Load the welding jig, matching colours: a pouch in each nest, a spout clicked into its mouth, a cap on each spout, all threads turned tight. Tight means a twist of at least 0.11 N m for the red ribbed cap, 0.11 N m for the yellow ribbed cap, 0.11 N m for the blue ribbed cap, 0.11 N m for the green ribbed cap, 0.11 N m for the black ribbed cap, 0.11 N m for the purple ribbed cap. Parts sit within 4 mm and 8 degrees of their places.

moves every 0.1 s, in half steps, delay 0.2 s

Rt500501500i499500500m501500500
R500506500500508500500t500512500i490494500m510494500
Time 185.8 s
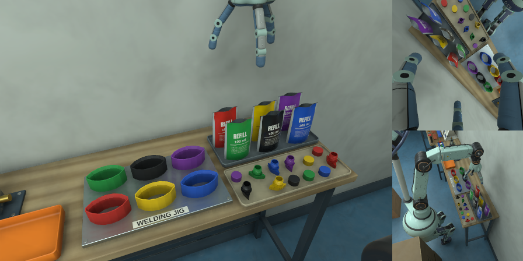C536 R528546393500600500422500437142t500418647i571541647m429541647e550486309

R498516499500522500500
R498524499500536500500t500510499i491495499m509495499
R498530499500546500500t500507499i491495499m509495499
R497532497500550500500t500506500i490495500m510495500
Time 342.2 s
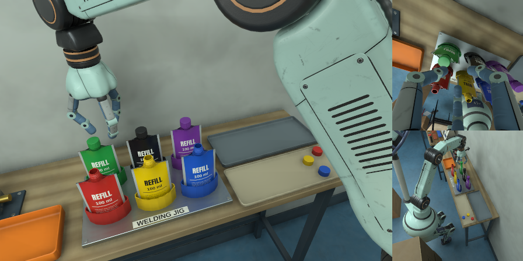C536 R449577366499600500597501524044t500470647i526515647m474515646e518502318

R569498509500392500500
R566498509501392498500
R566500509501390498500
R567500508498392499500
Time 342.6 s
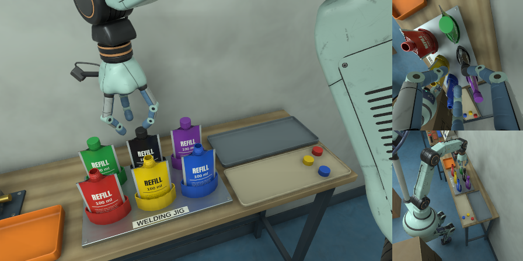C536 R462576368499600500559501581044t500470647i526515647m474515646e528495315

R567500508498392499500
R569500509500390500500
R567500511501392498500
R566500509501392498500
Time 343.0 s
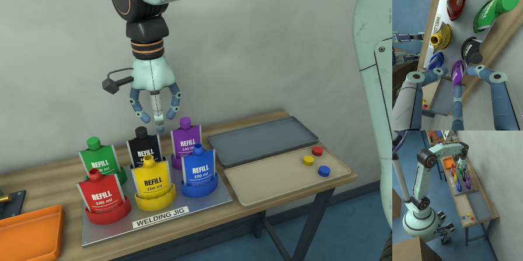C536 R478576370499600500471500596044t500470647i526515647m474515646e536490312

R566502509500392500500
R567506508500392500500
R567510508501390498500
R564516508501390498500
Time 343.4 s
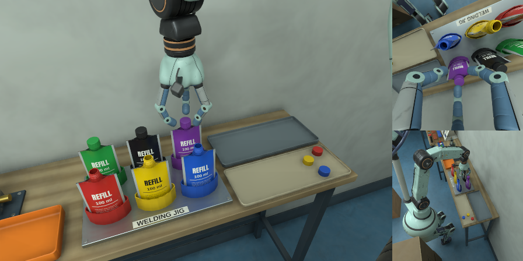C536 R493577372499600500411499545044t500470647i526515647m474515646e543487308

R559526509498392499500
R554538507498392499500
R540550506500390500500
R527560502503394500500
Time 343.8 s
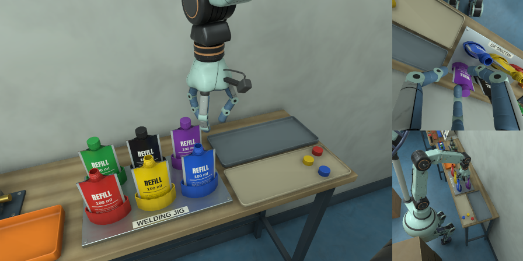C536 R505580373500600499403499476044t500470647i526515647m474515646e547485305

R517566502501414498500
R510570501500440500500
R506582500500468500500
R503590500
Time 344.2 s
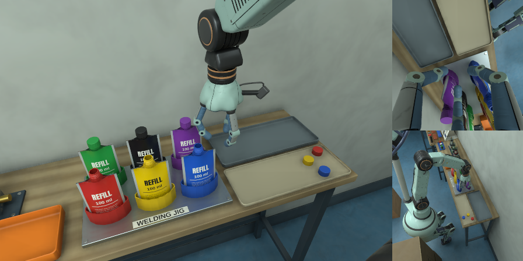C536 R512593374500600500445500416044t500470647i526515647m474515646e546487309

R501582498
R501560498
R501530498
hold
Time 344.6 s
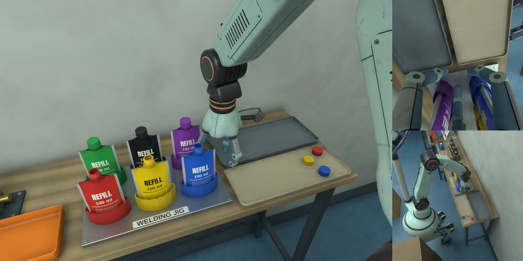C536 R513613374500600499458499409044t500470647i526515647m474515646e542491317

R500500500
hold
R500500500500498500500
hold
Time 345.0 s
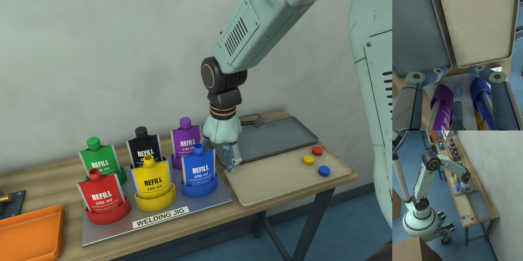C536 R513615374500600500457500410044t500470647i526515647m474515646e540492319

R500500500500500500500
hold
R503500500
R524500500500504500500
R549498498500510500500
R577496493500514500500
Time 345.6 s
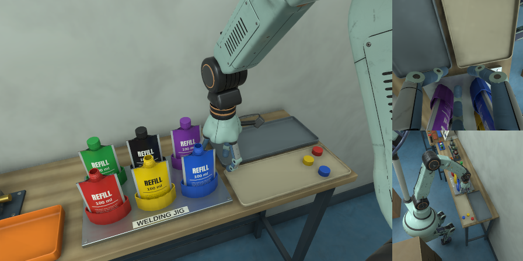C536 R513615374500600500458500409044t500470647i526515647m474515646e541492319

R597496492500516500500
R606496491500516500500
R606496491501516498500
R606498491501516498500
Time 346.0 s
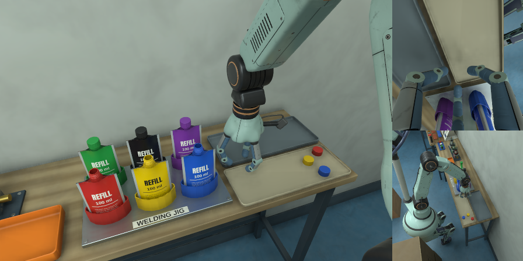C536 R525614373500600500451500413044t500470647i526515647m474515646e546489316

R607498492500516497500
R607498492498516499500
R607498492498516499500
R606500491500516497500
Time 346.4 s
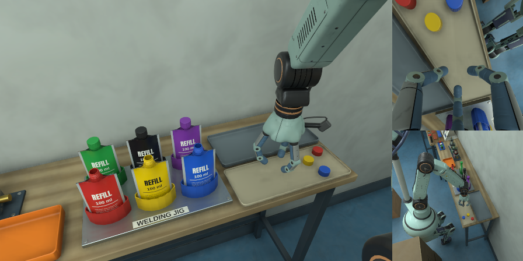C536 R551614371499600500439500420044t500470647i526515647m474515646e552487313

R599502493500516497500
R576508495500514497500
R551512496500510497500
R523508498
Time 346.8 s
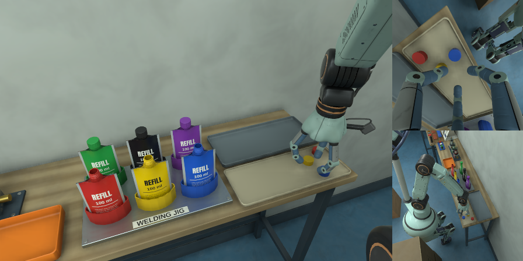C536 R574614370499600500430500428044t500470647i526515647m474515646e557487314

hold
R500500500500500500500
hold
hold
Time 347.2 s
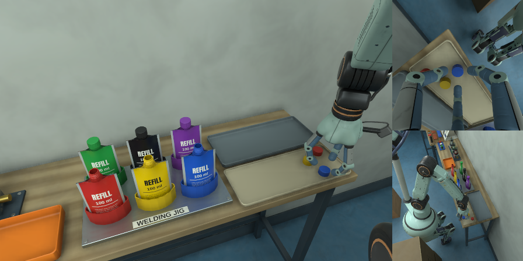C536 R580615369500600500427500431044t500470647i526515647m474515646e559488316

R500514500t500505500i496498500m504497500
R500526500
R500528500t500505500i496498500m504497500
R498520499t500505500i496498500m504498500
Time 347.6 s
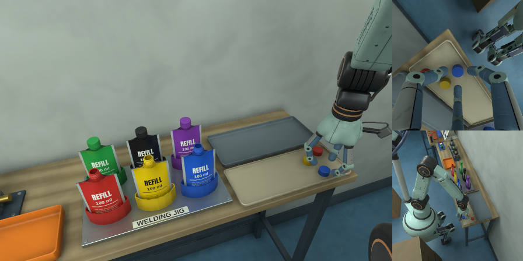C536 R580616369500600500427500432042t500472647i525514647m475515646e559488317

R498512499t500505500i496498500m504498500
Rt500505500i496498500m504498500
Rt500505500m504498500
Rt500505500i496498501m504497500
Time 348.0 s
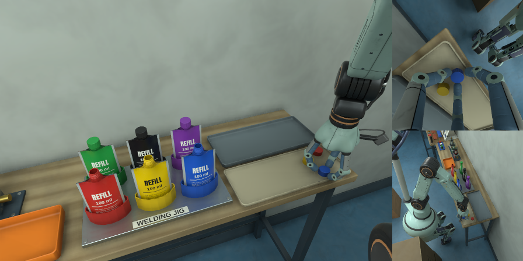C536 R580620369500600500427500431029t500479647i521512646m480512647e560489321

Rt500505498i495497498m506496497
Rt500512493i485491492m516490491
Rt500519489i477487485m525486484
Rt500520489i476486484m526485483
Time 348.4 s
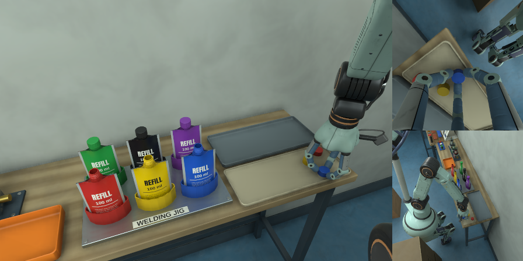C536 R580621369500600500427500431024t500482647i518510647m482511647e560489321

Rt500514493i482491490m519489489
Rt500513493i483492491m518489489
R500496500
R499480502
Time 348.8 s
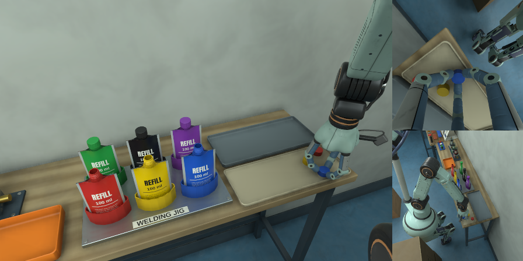C536 R580621369500600500427500431021t500483646i517509645m483510646e560490321

R493462499
R467454495500490500500
R440454493500478500500
R420456489500466500500
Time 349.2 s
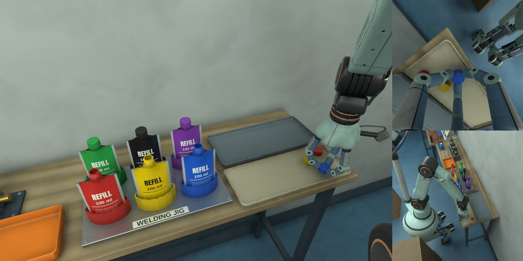C536 R580617369500600500427500432022t500483646i517509646m483510646e559488317

R410456488500458500500t500514493i482491490m520488488
R403454487499454502500t500516492i480489488m522487486
R403454487499454502500t500518491i477488486m524485484
R400454487499452502500t500519490i476487485m525485483
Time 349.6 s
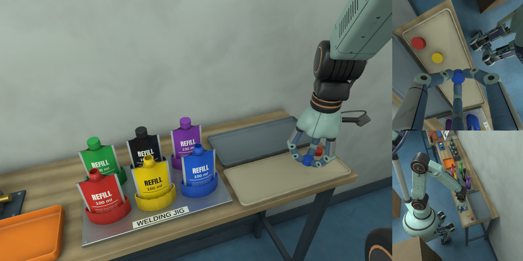C536 R564607367501600501445501416021t500483646i517509645m483510646e554484305

R400454487499454502500
R401454489499454502500
R401454489500452503500
R401454486500452503500
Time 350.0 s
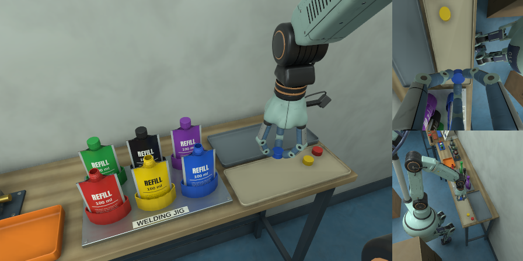C536 R542597364501600500477501403021t500483646i516509645m483510646e553482296

R401454486499454502500
R400454487499454502500
R400458487497452503500
R407464488499454502500
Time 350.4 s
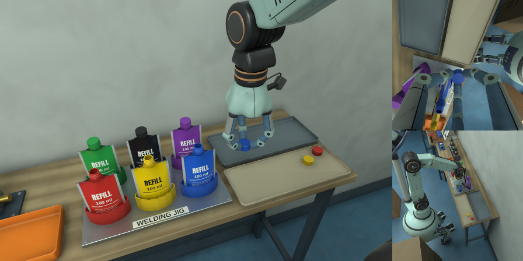C536 R521587361501600501512501401021t500483646i516509645m483510646e555482293

R416472490499456502500
R443494493499468502500
R471514496499482502500
R490514499499492502500t500516492i479490488m523487486
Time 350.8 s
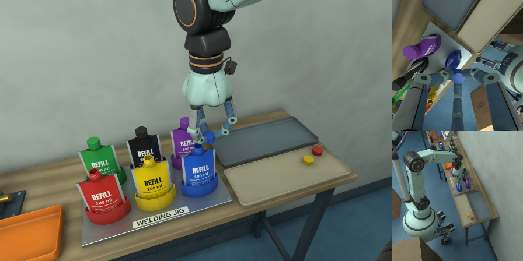C536 R501578358501600501544500410021t500483646i516509645m483510646e552483297

Rt500513494i483492491m518489489
hold
hold
Rm519489489
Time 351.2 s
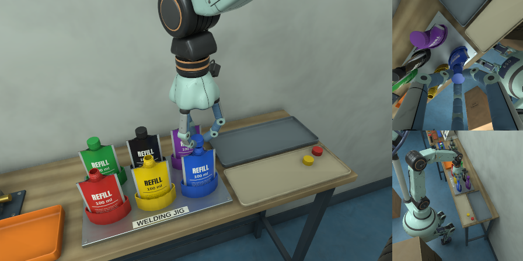C536 R498580358500600500552500415021t500483646i516509645m483510646e550483299

hold
hold
R500504500500498500500
R502508501500496500500
R502512501500496500500
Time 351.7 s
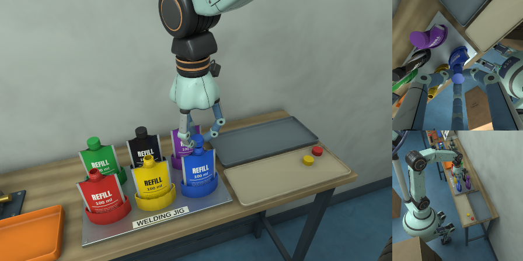C536 R498580358500600500552500415022t500483646i516510645m483510646e550483299

R500516500
R500516500
R500514500500504500500
R500508500500520500500
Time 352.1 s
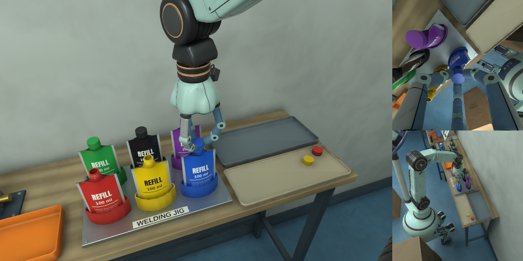C536 R498584358500600500554500416022t500483646i516510645m483510646e549484299

R500502500500540500500
R500502500500572500500t499515493i481491489m522488487
R500502500500598500500t499517491i478489487m524487485
R500502500500608500500t499519490i476488485m526485483
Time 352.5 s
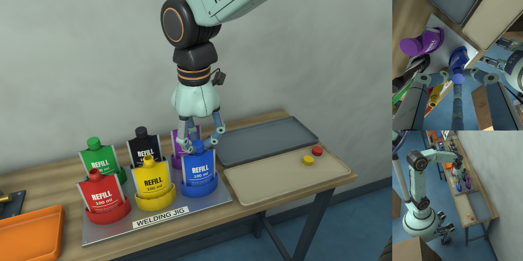C536 R498585358500600500535500406021t500483646i516509645m483510646e549484300

R500502500501610498500
R500502500501610498500
R500502500500610500500
R500502500500612500500
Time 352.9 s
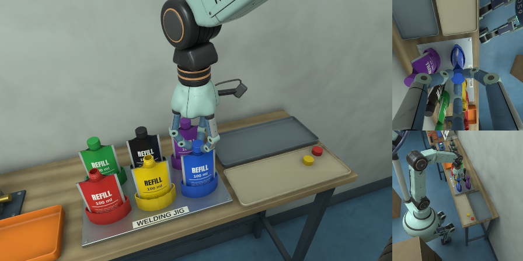C536 R498585358500600500466500406021t500483646i517509645m483510646e549484300

R500502500500610500500
R500502500500610500500
R500502500500610500500
R500502500500610500500
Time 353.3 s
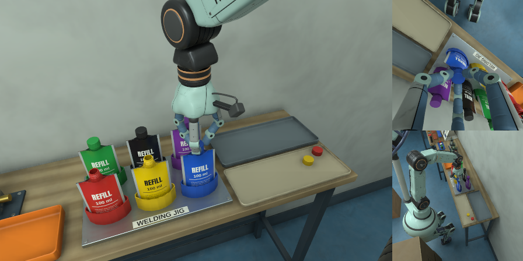C536 R498585358500600500404500471021t500483646i517509645m483510646e549484300

R500502500500612500500
R499502502500610500500i475490485m525484483
R499502502500610500500
R500502500500610500500
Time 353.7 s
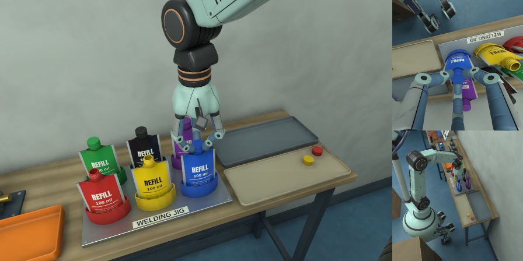C536 R498585358500600500414500551021t500483646i517509645m483510646e549484300

R500502500500610500500
R500502500500610500500
R500502500500610500500
R500502500500610500500
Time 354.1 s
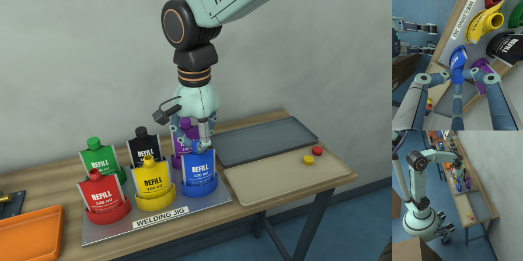C536 R498585358500600500479500598021t500483646i516509645m483510646e549484300

R500502500500612500500
R500502500500610500500
R500502500500608500500
R500502500500612500500
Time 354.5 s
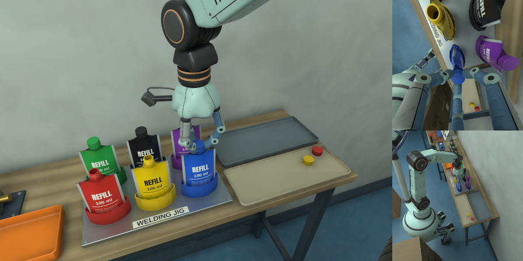C536 R498585358500600500550500587021t500483646i516509645m483510646e549484300

R502502501500610500500
R502502501498610499500
R501502498498610499500
R500502500501610498500
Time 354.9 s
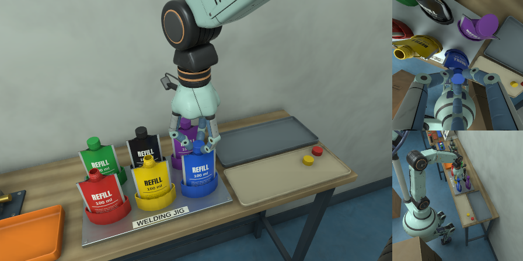C536 R498585358500600500599500513021t500483646i516509645m483510646e549484300

R500502500501604498500
R500502500500564500500
R500502500500524500500
hold
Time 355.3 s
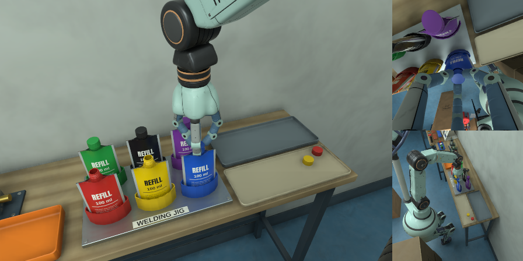C536 R498585358500600500584500446021t500483646i516509645m483510646e549484300

hold
R500500500t499514493i482492490m520488488
R500500500500498500500t500505498i493497497m507496497
R500500500500492500500t500499500i501501500m499500500
R500500500500486500500t500497500i502502500m498501500
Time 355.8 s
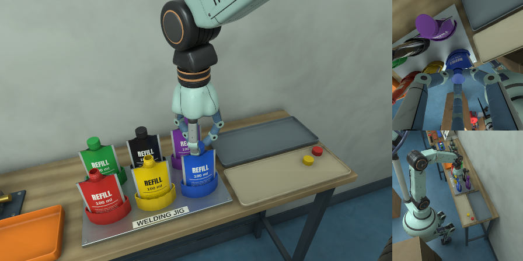C536 R498585358500600500578500437021t500483646i516509645m483510646e549484300

R500500500500470500500t500495500i504502500m496502500
R500500500500450500500t500492500i506503500m495503500
R500500500500422500500i505503501m496502500
R500500500500400500500i503502501m498501500
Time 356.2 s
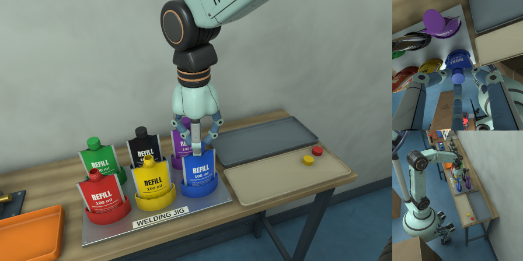C536 R498585358500600500585500447028t500479646i519511645m480511646e549484300

R500500500499390502500
R500500500499396502500
R500500500500434500500
R500500500500476500500
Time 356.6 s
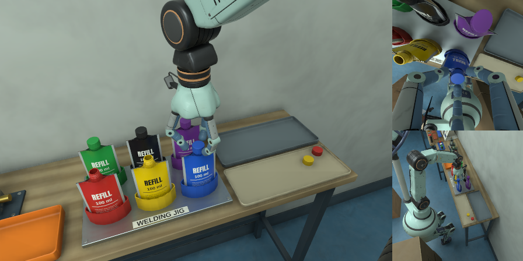C536 R498585358500600500599500513038t500473646i523514646m477513646e549484300

hold
hold
R500500500500504500500t500504500i496498500m504498500
R500500500500506500500
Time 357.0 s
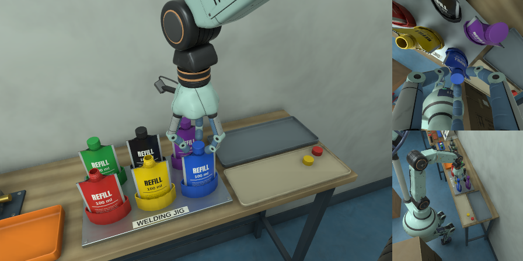C536 R498585358500600500591500541038t500473646i523514646m477513646e549484300

R500502500500506500500t500504500i496498500m504498500
R500502500500508500500t500504500i496497500m504498500
R500502500500508500500t500504500i496497500m504498500
R500502500500508500500t500504500i496497500m504498500
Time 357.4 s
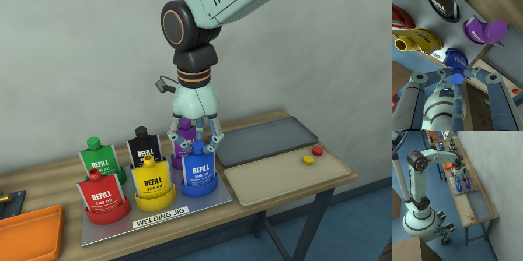C536 R498586358500600500593500537030t500477646i520512646m480511646e549484300

R500502500500512500500t500499500i499500500m500499500
R500502500500514500500t500507497i490495495m510494495
R500502500500522500500t500515492i481489488m520489488
R500500500500532500500t500521489i475486483m526486483
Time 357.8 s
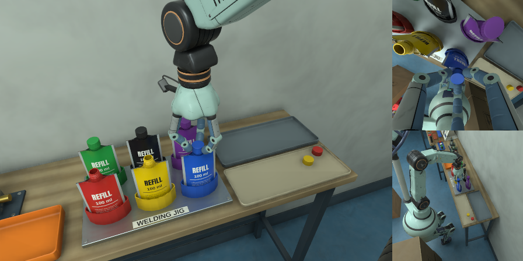C536 R498586358500600500595500530025t500479646i517510647m482510647e549484300

R500500500500536500500
R500500500500538500500m523484484
R500500500500538500500m520483485
R500500500500536500500i474489484
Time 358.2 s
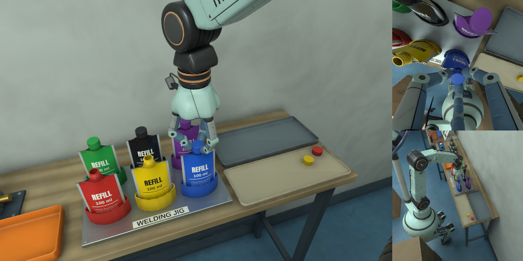C536 R498586358500600500600500507021t500481645i517507645m487511645e549484300

R500500500500536500500
R500500500501536498500
R500500500501528498500i473491484m519482486
R500500500500518500500
